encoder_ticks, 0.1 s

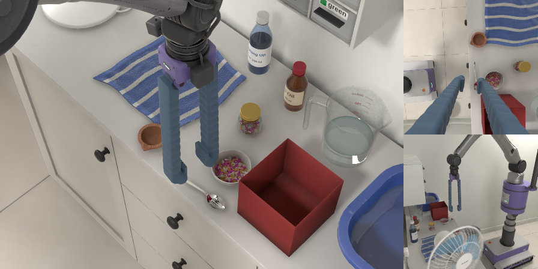R joints -9 45 90 -1 46 -68, 782 115 141, -2 -1 -100, 98 -21 -2, 41. Torso joints 237. Camera 293 -381 1191, 42 40 -81, 68 -74 -1
1946,2558,3077,2040,2571,1269,41,237

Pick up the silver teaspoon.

1926,2584,3064,2052,2548,1196,32,237
